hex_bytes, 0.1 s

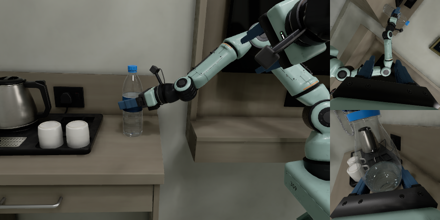R -126 271 835, -91 32 27, 29 0 96, 72. L 185 44 488, -17 41 89, -49 -82 29, 56. Camera 1199, 1 33 94, 100 -4 0

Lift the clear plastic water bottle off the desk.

8008008008008008004FC800800800800800800677
